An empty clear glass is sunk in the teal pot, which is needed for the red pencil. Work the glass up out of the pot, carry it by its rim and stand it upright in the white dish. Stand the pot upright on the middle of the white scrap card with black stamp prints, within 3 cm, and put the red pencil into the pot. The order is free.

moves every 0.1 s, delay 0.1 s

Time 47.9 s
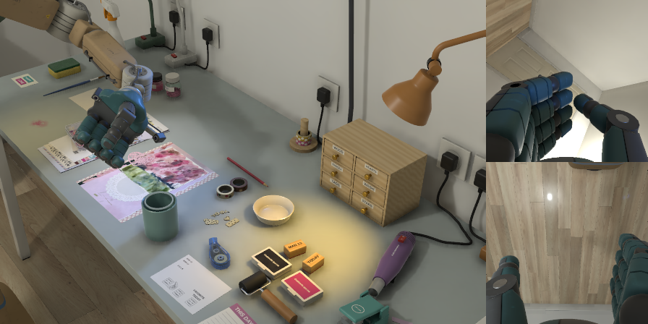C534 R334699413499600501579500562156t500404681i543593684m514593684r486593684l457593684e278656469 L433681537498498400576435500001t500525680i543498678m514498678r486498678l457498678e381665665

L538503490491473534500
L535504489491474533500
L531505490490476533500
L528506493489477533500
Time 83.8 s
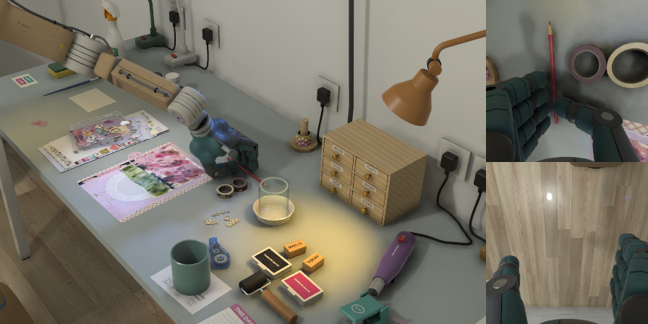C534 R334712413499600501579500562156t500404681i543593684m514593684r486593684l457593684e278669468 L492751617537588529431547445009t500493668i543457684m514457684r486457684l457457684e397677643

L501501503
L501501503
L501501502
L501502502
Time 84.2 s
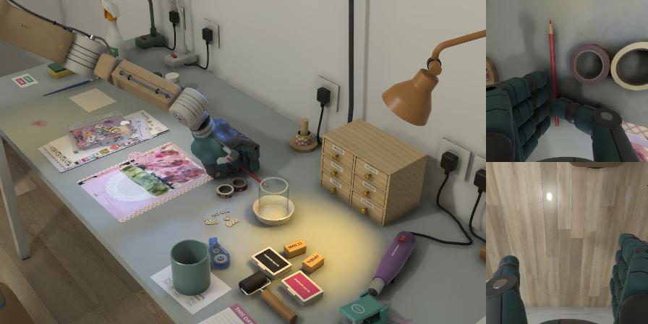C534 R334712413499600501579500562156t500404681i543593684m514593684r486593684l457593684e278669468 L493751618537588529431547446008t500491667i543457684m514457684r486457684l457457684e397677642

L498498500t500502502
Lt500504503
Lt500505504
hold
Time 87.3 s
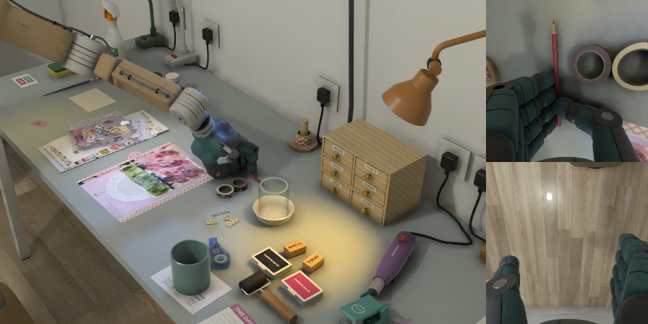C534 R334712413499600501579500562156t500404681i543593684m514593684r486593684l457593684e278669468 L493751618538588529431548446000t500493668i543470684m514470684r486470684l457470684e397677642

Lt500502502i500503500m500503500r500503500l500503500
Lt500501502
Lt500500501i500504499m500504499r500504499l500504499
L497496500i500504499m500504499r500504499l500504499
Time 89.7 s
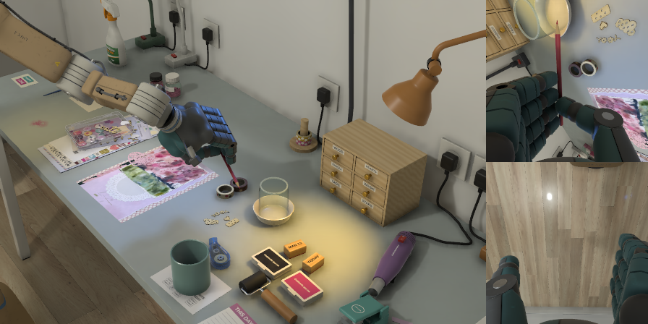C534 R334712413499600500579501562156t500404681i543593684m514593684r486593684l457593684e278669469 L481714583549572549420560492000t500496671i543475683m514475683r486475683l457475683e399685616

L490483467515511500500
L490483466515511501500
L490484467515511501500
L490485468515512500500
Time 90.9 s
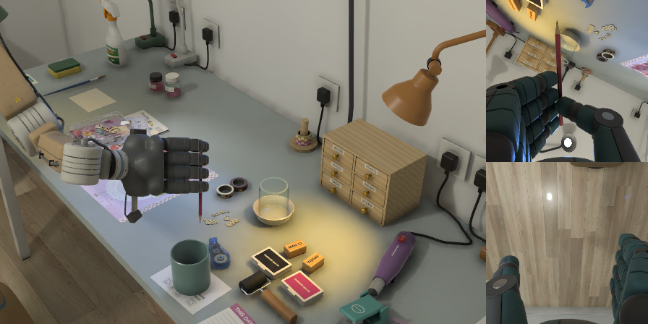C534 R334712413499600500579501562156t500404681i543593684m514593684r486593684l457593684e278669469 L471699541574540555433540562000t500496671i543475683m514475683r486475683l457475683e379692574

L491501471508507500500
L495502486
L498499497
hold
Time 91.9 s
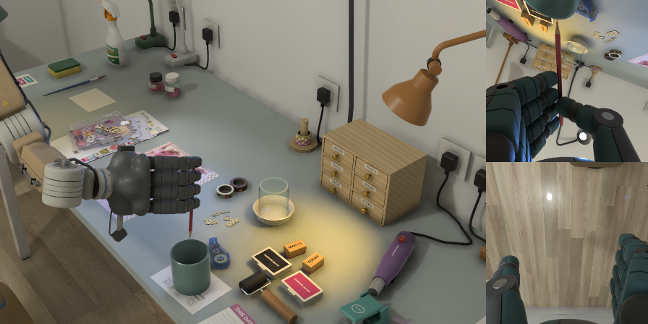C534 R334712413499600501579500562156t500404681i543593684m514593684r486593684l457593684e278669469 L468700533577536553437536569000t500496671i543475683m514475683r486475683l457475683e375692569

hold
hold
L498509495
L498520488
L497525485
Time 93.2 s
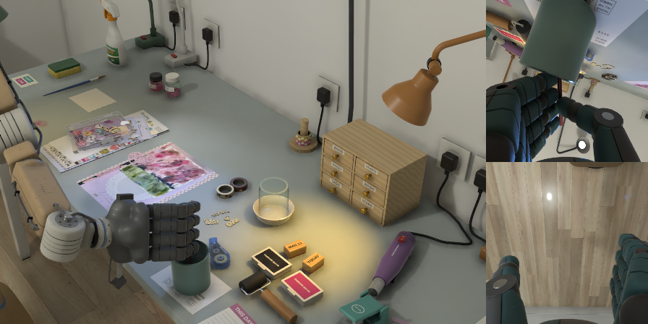C534 R334712413499600501579500562156t500404681i543593684m514593684r486593684l457593684e278669469 L467721521577535553436536568000t500496671i543475683m514475683r486475683l457475683e374683556

L498500501
hold
hold
L498497501t500498499i500499500m500499500r500499500l500499500
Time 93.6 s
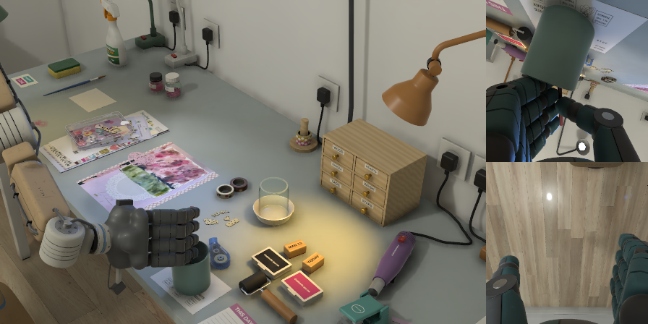C534 R334712413499600501579500562156t500404681i543593684m514593684r486593684l457593684e278669469 L467723520577536553437536569000t500496671i543475683m514475683r486475683l457475683e374683556

Lt500499500i500499500m500499500r500499500l500499500
L497496501t500501500
L496496500t500502500i500499500m500499500r500499500l500499500
L491494497t500503500i500498500m500498500r500498500l500498500
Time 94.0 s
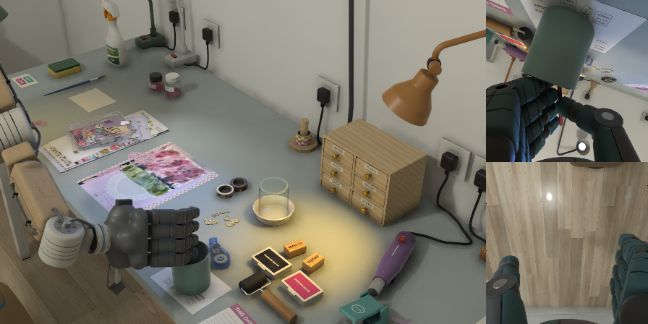C534 R334712412499600501579500562156t500404681i543593684m514593684r486593684l457593684e278669469 L467722519577536553437536569000t500496671i543474683m514474683r486474683l457474683e373683556

L486489493t500512504i500495500m500495500r500495500l500495500
L481482490t500528507i500490500m500490500r500490500l500490500
L480475489t500534508i500486500m500486500r500486500l500486500
L482467490t500535507i500483500m500483500r500483500l500483500
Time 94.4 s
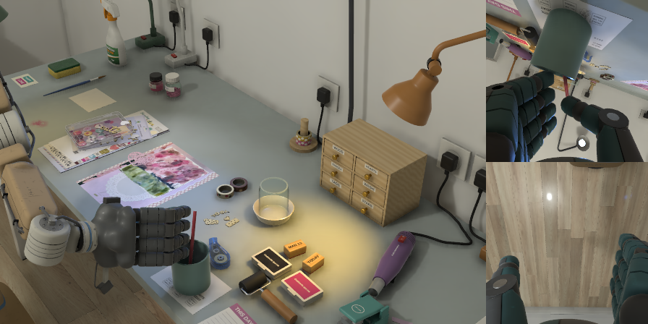C534 R334712412499600501579500562156t500404681i543593684m514593684r486593684l457593684e278669469 L460716515577536552437536569023t500514676i543465684m514465684r486465684l457465684e369684555

L488462494t500528504i500488500m500488500r500488500l500488500
L493464497t500519502i500495500m500495500r500495500l500495500
L498470500t500512501i500501500m500501500r500501500l500501500
L500481502i500503500m500503500r500503500l500503500
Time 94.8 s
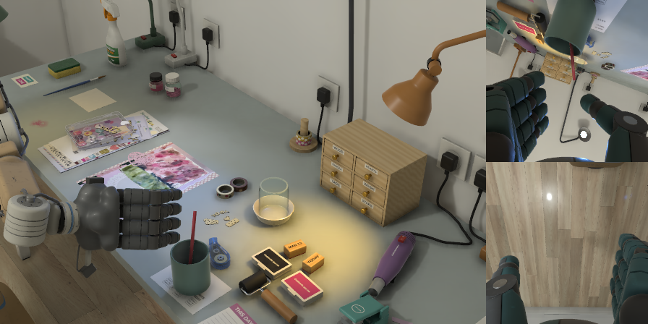C534 R334712412499600501579500562156t500404681i543593684m514593684r486593684l457593684e278669469 L456702512577536552437536569059t500539680i543455684m514455684r486455684l457455684e368684553

Li500504500m500504500r500504500l500504500
Li500504500m500504500r500504500l500504500
hold
Li500502500m500502500r500502500l500502500
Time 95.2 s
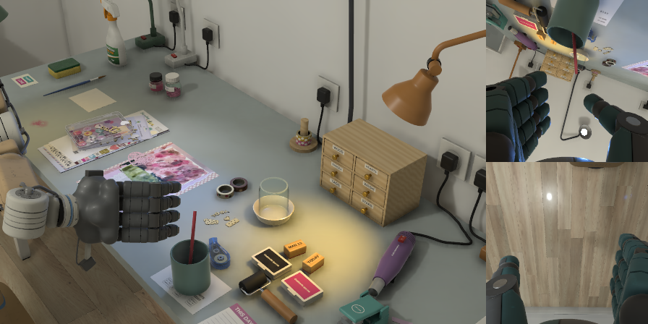C534 R334712412499600501579500562156t500404681i543593684m514593684r486593684l457593684e278669469 L456700513577536553437536569058t500542680i543458684m514458684r486458684l457458684e368684553

hold
hold
hold
hold
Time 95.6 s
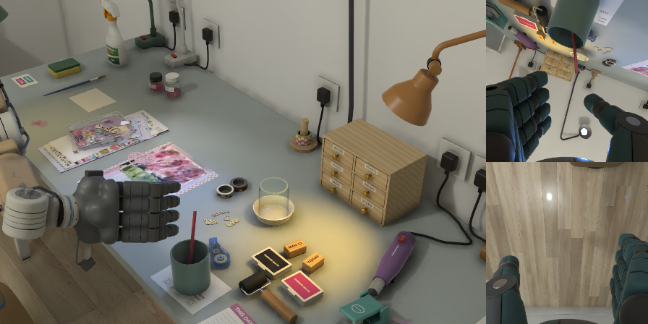C534 R334712412499600501579500562156t500404681i543593684m514593684r486593684l457593684e278669469 L456700513577536553437536569057t500542680i543459684m514459684r486459684l457459684e368684553

hold
hold
hold
hold
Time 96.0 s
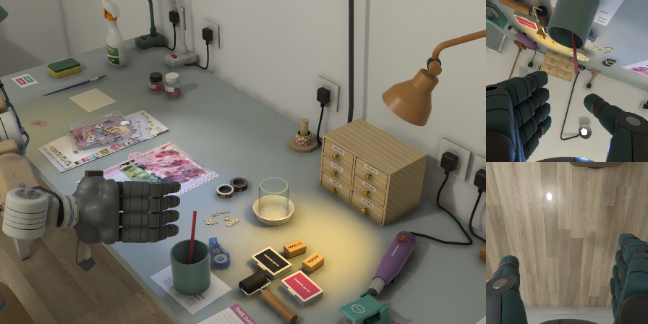C534 R334712412499600501579500562156t500404681i543593684m514593684r486593684l457593684e278669469 L456700513577536553437536569057t500542680i543459684m514459684r486459684l457459684e368684553

done
